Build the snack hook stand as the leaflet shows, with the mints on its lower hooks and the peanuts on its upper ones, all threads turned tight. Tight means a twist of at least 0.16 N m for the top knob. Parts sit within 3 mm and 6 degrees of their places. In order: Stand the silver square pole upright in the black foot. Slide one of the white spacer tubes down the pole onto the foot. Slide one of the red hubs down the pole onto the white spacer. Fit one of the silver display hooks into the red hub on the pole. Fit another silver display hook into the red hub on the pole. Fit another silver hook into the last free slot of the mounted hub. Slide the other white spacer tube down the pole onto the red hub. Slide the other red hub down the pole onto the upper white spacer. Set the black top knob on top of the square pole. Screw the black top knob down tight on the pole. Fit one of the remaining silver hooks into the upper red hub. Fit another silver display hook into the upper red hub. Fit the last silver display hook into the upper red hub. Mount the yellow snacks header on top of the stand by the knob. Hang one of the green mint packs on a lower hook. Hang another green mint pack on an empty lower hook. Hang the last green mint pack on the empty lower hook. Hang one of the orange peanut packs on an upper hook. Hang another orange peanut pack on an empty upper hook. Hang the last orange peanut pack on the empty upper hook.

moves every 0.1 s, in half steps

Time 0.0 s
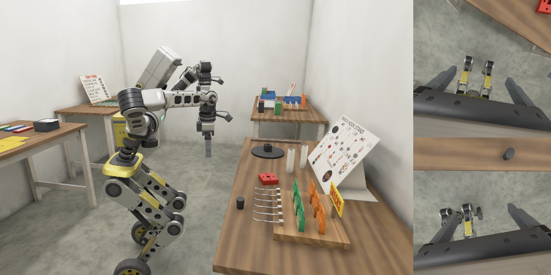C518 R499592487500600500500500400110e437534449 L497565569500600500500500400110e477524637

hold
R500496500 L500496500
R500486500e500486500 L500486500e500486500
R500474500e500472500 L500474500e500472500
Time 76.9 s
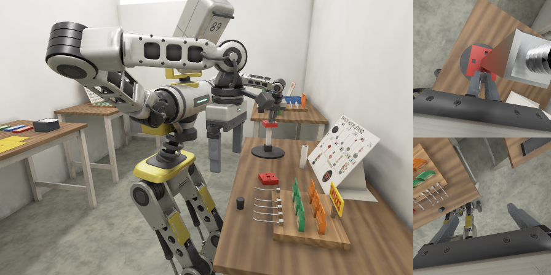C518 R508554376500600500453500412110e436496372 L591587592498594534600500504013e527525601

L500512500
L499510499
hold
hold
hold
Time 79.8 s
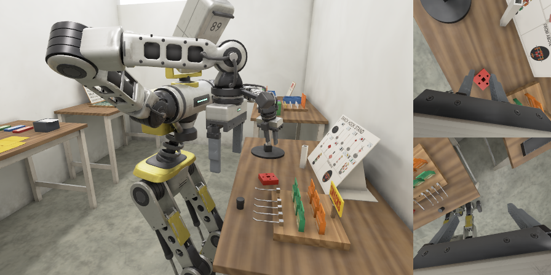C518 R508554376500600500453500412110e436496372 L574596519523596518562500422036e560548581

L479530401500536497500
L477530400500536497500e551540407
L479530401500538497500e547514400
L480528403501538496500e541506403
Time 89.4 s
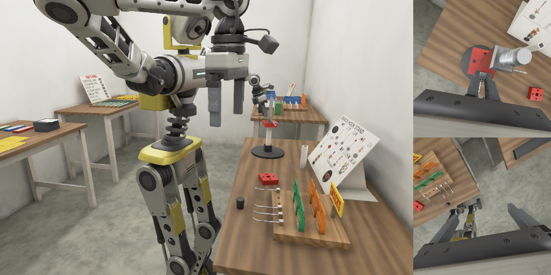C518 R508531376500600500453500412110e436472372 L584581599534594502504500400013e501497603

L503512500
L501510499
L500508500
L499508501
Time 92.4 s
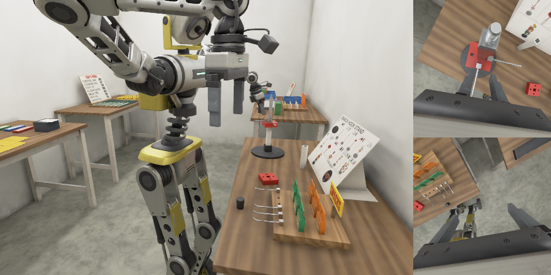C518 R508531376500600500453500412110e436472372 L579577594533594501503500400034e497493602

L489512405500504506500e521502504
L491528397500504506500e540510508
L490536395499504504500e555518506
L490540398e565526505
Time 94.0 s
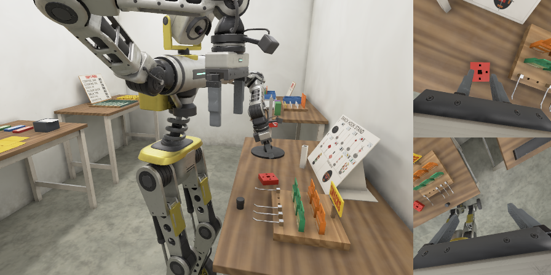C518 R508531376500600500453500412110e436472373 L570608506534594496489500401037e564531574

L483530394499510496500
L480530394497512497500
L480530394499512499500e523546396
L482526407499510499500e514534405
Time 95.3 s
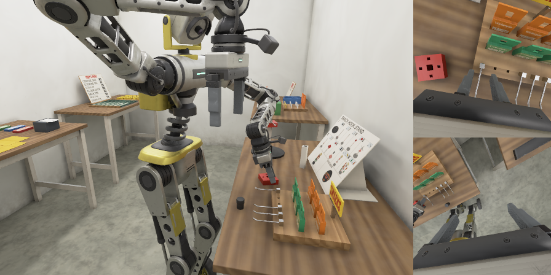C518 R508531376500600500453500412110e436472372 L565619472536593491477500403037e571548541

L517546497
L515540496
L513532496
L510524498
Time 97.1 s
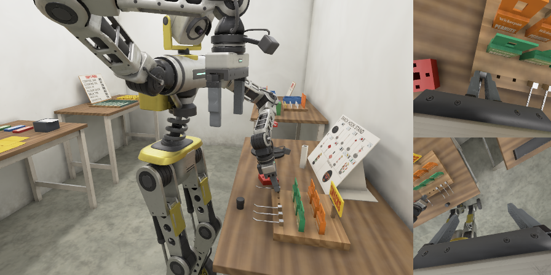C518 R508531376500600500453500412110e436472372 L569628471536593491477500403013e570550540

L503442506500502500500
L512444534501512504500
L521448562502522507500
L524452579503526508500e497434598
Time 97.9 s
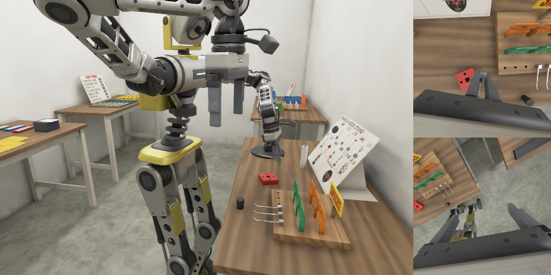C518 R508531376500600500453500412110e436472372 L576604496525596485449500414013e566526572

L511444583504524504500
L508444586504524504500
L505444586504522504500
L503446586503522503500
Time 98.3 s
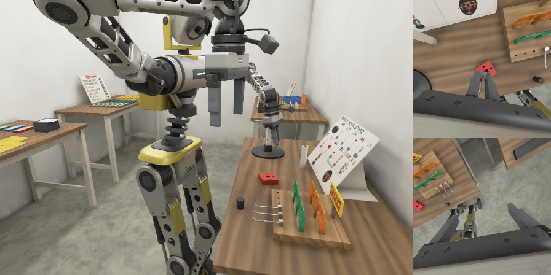C518 R508531376500600500453500412110e436472372 L578592515519597483435499424013e550516590

L498450588503520503500
L497452589503518500500
L497454589503518500500
L496456588501518501500e403490531
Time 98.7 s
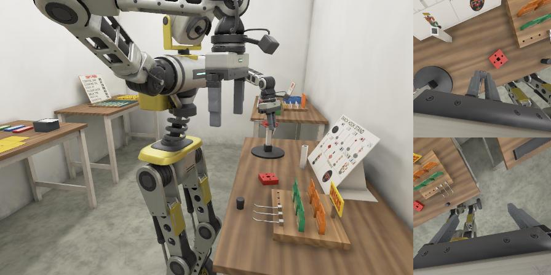C518 R508531376500600500453500412110e436472372 L577582532516597483426500433013e529511601

L496458591501516501500e410496521
L494460592500516500500
L494464595500516500500
L493468596501516499500
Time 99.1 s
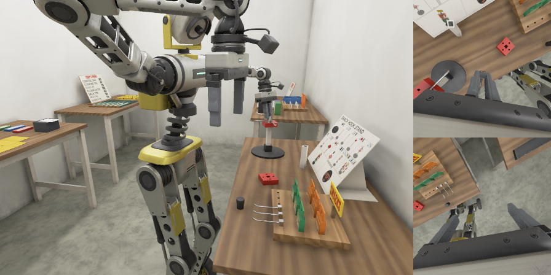C518 R508530376500600500453500412110e436472372 L576573552513597481419499442013e510509605

L494470598501516499500e442502499
L497474598500518500500e453504499
L499478599499518499500e466504498
L501482602499518499500e479506499
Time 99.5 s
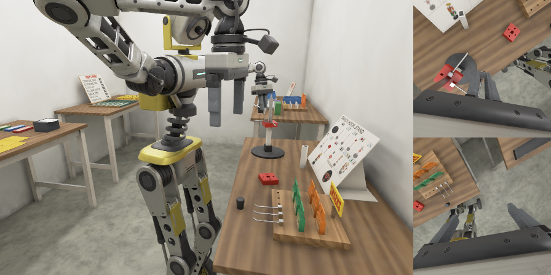C518 R508531376500600500453500412110e436472372 L575567573511597479412499452013e499510605

L504488602499518499500
L509496600499520499500
L514504597499524499500
L524518590496528499500
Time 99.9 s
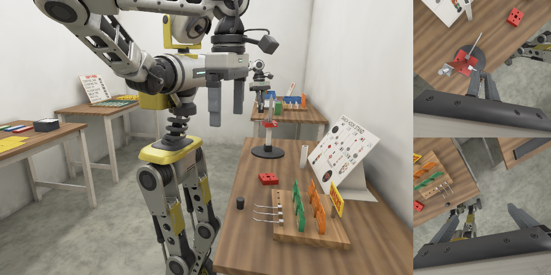C518 R508531376500600500453500412110e436472372 L576565595509596475406499466013e501511605

L536534577494530497500
L549554545494530497500
L557566513494530497500
L551558491496522499500
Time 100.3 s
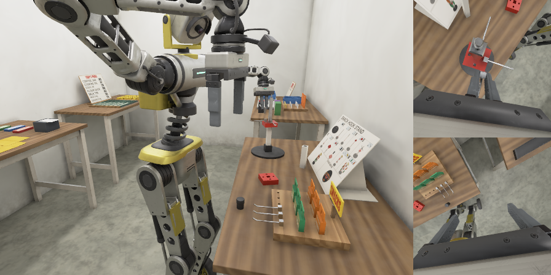C518 R508531376500600500453500412110e436472372 L586575608503594467401499490013e517513604

L537540483497514500500
L518520487499508499500
hold
hold
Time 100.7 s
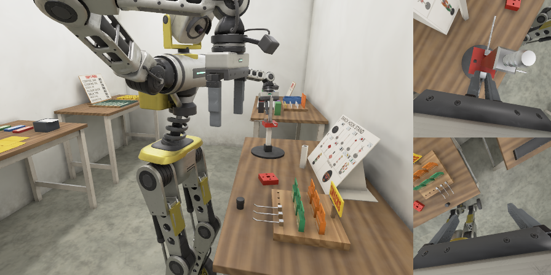C518 R508531376500600500453500412110e436472372 L591581606501594466400500497013e523514603

hold
L500500500
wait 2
L499504499
L497508497
L496510499e499508501
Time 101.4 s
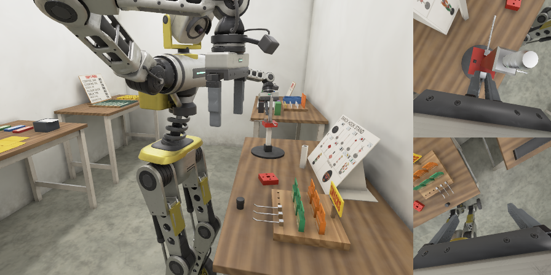C518 R508531376500600500453500412110e436472372 L591582606501594466400500497013e523514603

L497512500
L500510500
L501508501
L500508500
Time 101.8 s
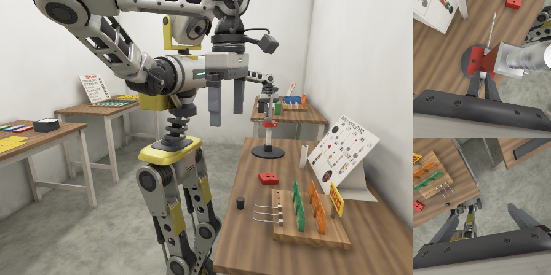C518 R508530376500600500453500412110e436472373 L591584606501594466400500497013e523515603

L500506500
hold
hold
hold
L500506500
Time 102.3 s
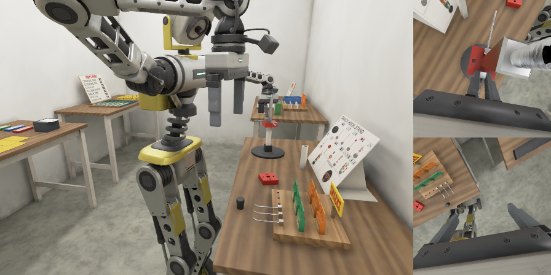C518 R508531376500600500453500412110e436472373 L591585606501594466400500497013e524515603

L500512500
L500514500
L500514500
L500512500
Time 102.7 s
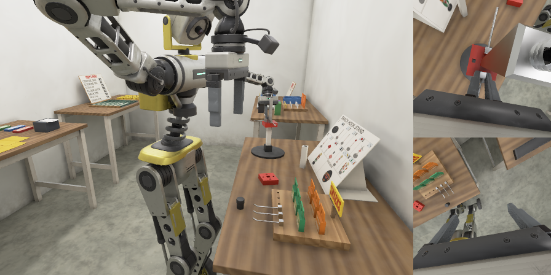C518 R508531376500600500453500412110e436472372 L591588606501594466400500497013e524515603

L500510500
hold
hold
hold
L500502500501500501521
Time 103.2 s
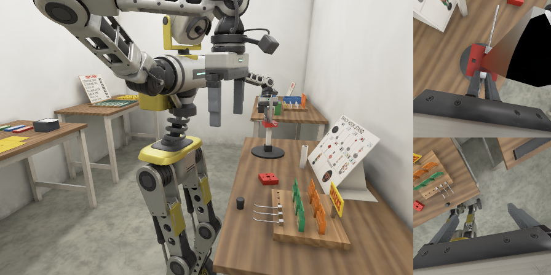C518 R508531376500600500453500412110e436472372 L591589606501594466400500497013e525516603

hold
hold
hold
hold
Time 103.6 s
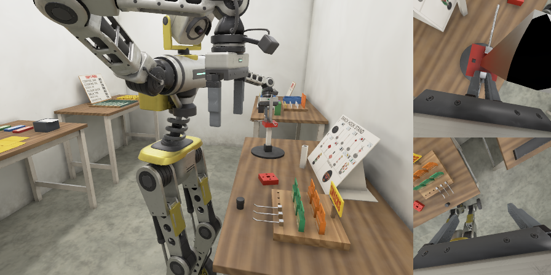C518 R508531376500600500453500412110e436472372 L591589606501594466400500497013e525516603

hold
hold
hold
L500494503
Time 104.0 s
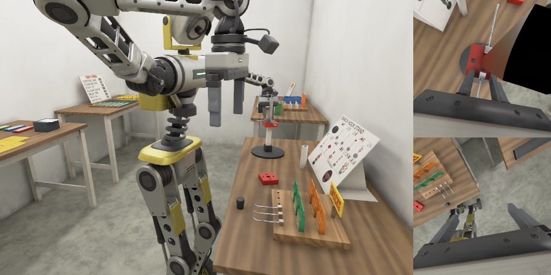C518 R508531376500600500453500412110e436472372 L591589606501594466400499497034e525516603

L499480507
L499464513
L499450518
L507440521
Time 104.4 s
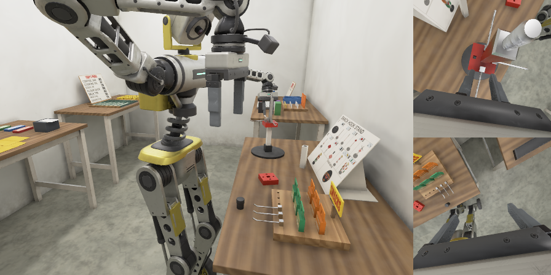C518 R508531376500600500453500412110e436472373 L591580609501594466400500497034e524515603

L526434519503496500500
L547430515508490500500
L564428512513486501500
L574432499517482503500
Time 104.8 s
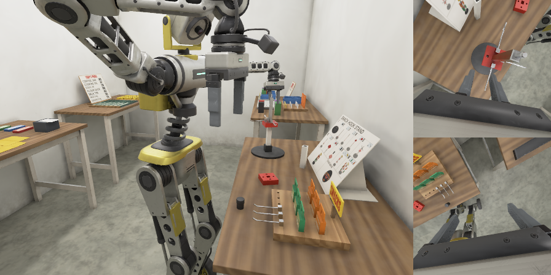C518 R508531376500600500453500412110e436472373 L602564612503596473401500489034e531513601

L579440482518478504500
L576454462520476503506
L568474441521474504500
L556496426520472505508
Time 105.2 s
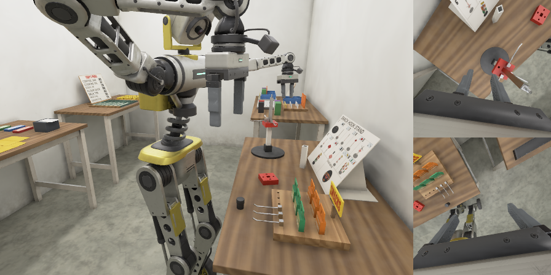C518 R508531376500600500453500412110e436472372 L616556604504599487404500473040e544512595

L541516415516474507500
L528536410511476505507
L517548411509478503500
L510556415506478503505
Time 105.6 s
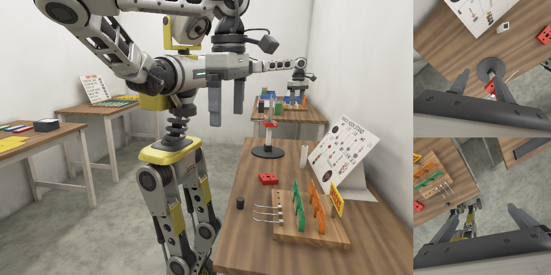C518 R508531376500600500453500412110e436472372 L622563585501600497410500456055e550513591

L504562418504478501500
L503568419501478501500
L502572424501478501500
L500574428500478500500e525508480
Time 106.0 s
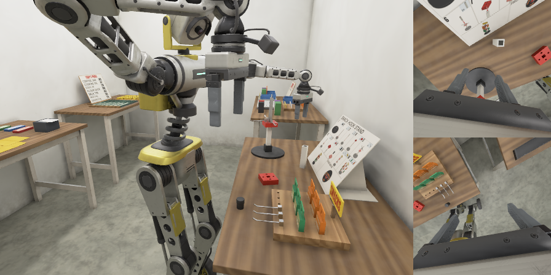C518 R508531376500600500453500412110e436472372 L623580566500600500420500440060e554515587

L502576429500478500500e527510476
L502576429497478500500e532518470
L505576429499476501500e532522464
L505568438500478500500
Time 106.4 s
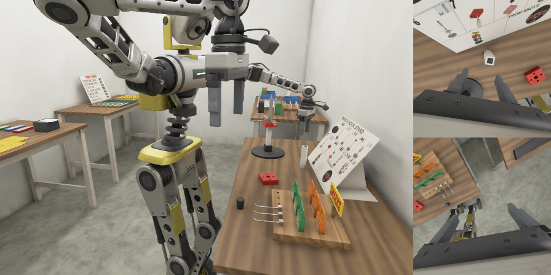C518 R508531376500600500453500412110e436472372 L624596550500600500432500427060e561519581

L504552450500484500500
L501532470500490500500
L501512487
hold
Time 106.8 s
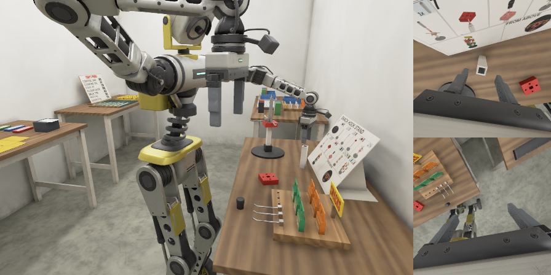C518 R508531376500600500453500412110e436472372 L624602545500600500437500423060e564522576

hold
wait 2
L499520501
L499542501500498500500
L500550500
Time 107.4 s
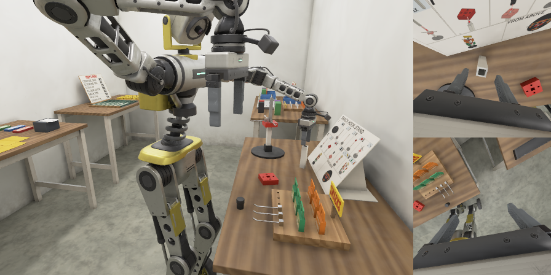C518 R508531376500600500453500412110e436472372 L624606545500600500437500422060e565523575

L501544501
L500534503501500499500
L500526500
L500518500
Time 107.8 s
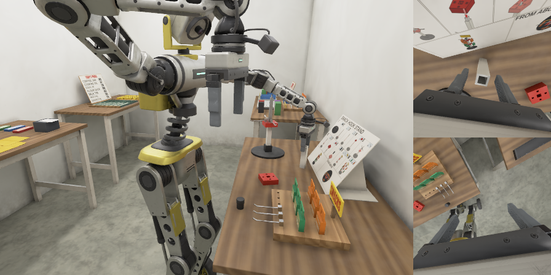C518 R508531376500600500453500412110e436472372 L624614545500600500437500422060e566527573

L500510500
L500504500
hold
hold
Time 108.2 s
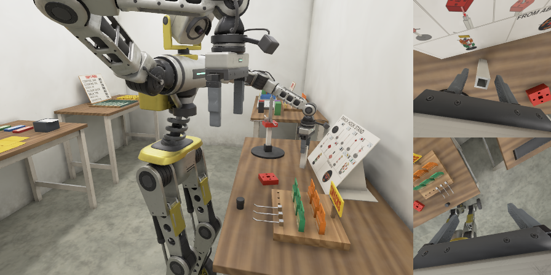C518 R508531376500600500453500412110e436472372 L624616545500600500437500422060e566527572

L500500500500500500460
L500500500500500500460
L500500500500500500460
L500500500500500500476
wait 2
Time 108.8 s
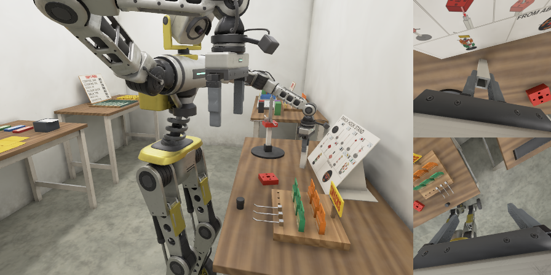C518 R508531376500600500453500412110e436472372 L624616545500600500437500422024e566527572

L500486500
L499470501
L496452501499500499500
L489442500497502497500
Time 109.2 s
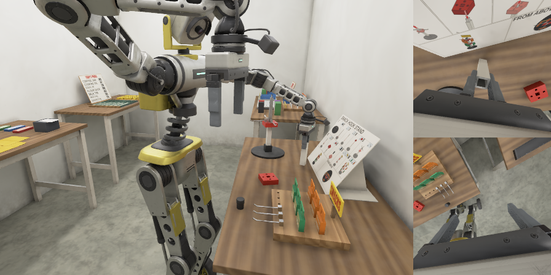C518 R508531376500600500453500412110e436472372 L624610545501600500437501422024e565525575

L468446505490506490500
L442454511484512482500
L425454517481514479500
L417450520481516482500
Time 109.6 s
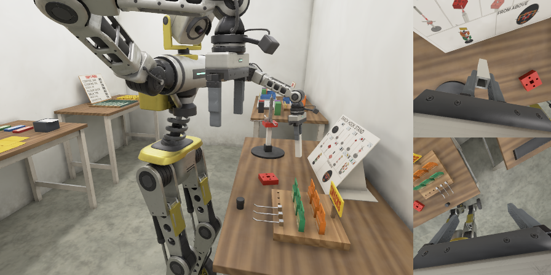C518 R508531376500600500453500412110e436472372 L613599548512599490432501427024e551517590

L417446525481518485500
L417446531484520487500e389464554
L421444538489520492500e387472541
L424442541491520494500
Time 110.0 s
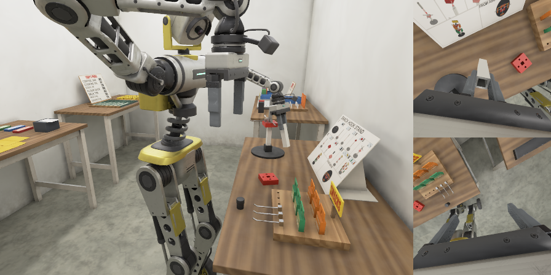C518 R508531376500600500453500412110e436473372 L595587554520595477422501437024e527509602

L430438546494522497500
L433436552497522500500
L437436556501522501500
L441434557504522504500e424490498
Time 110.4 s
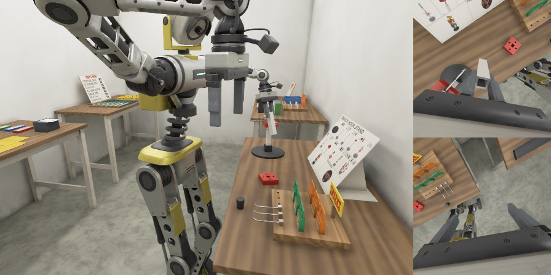C518 R508531376500600500453500412110e436472373 L580573565517595472413501450024e505504605

L447430560509524506500e441494495
L454428564511524505500
L460424567511524505500
L467422568514526505500
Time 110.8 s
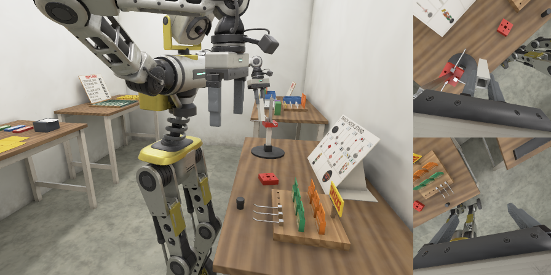C518 R508531376500600500453500412110e436472372 L570557579509597477406501467024e494501603

L476420568517526505500
L487420568517524505500
L501418568516524504500
L517420566517524503500
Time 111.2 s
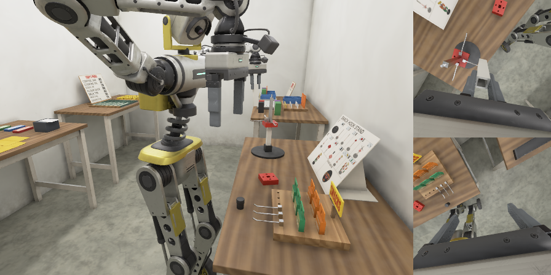C518 R508531376500600500453500412110e436472372 L566539594502599487401500485024e494497602

L538428562516520501500e552456495
L560438556513516501500e566436486
L580454547511512500500e583452486
L588470538510508498500e590468485
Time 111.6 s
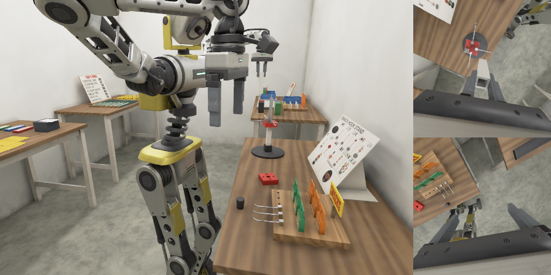C518 R508531376500600500453500412110e436472372 L578525606500600497400500498024e508487600

L580486527e580484486
L560496516504500499500
L531500508
hold
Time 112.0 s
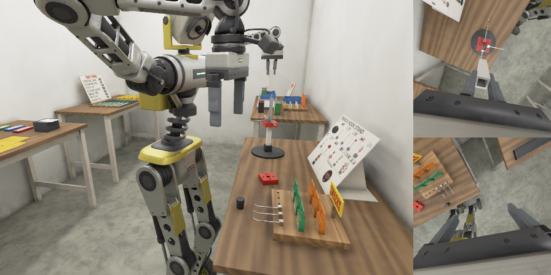C518 R508531376500600500453500412110e436472372 L591523610500600500400500500024e522485598

L501500501
hold
hold
hold
hold
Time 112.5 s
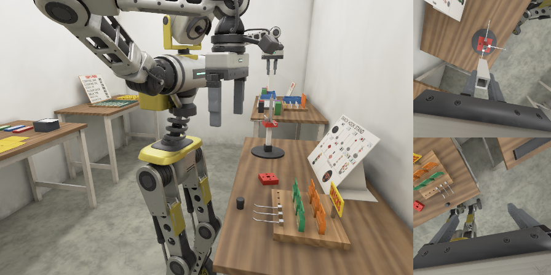C518 R508531376500600500453500412110e436472372 L591523610501600500400501500024e522485598

L500502477
L499504455
L499504446
L501504450499498501500
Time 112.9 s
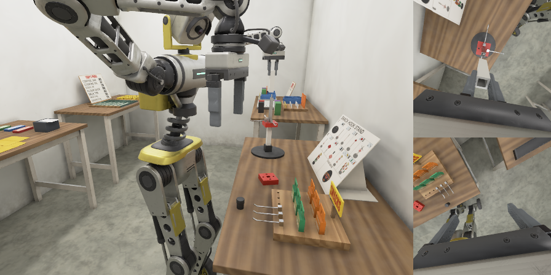C518 R508531376500600500453500412110e436472372 L591524602501600501400501500024e520485598

L501502470
L501502490
L499504499
L500508500
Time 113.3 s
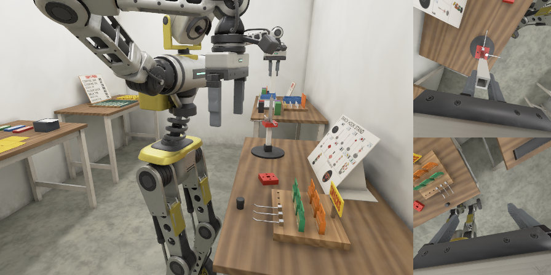C518 R508531376500600500453500412110e436472372 L591525599500600500400500499024e521485598

L500512500
L500516500
L500518500
L500516500
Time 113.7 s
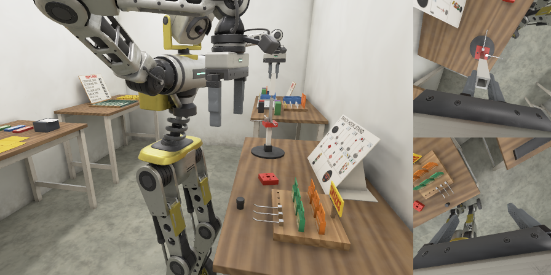C518 R508531376500600500453500412110e436472372 L591528599500600500400500499024e520486599

L500514500
L500512500
L500512500
L500510500
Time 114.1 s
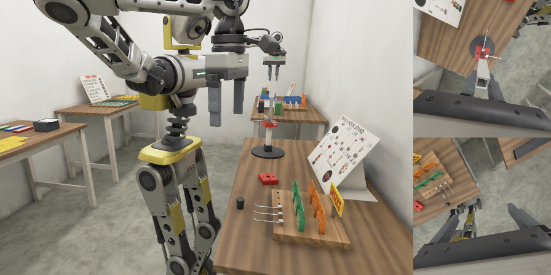C518 R508531376500600500453500412110e436472372 L591531599500600500400500499024e520487599

L500506500
hold
hold
hold
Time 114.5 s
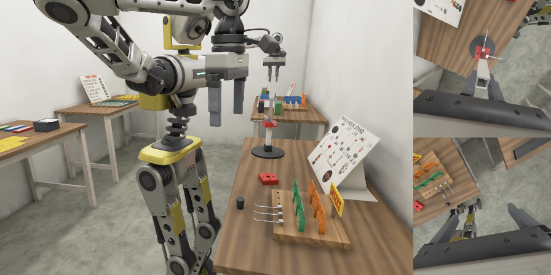C518 R508531376500600500453500412110e436472372 L591532599500600500400500499024e520487599

L500510500
L500524500
L500544500
L499558501
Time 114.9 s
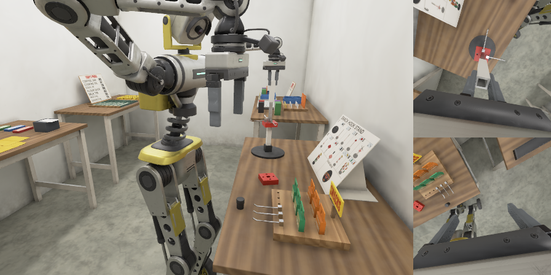C518 R508531376500600500453500412110e436472372 L591539599500600500400500499024e519488600

L500574500
L500584500
L499590499
L499586499
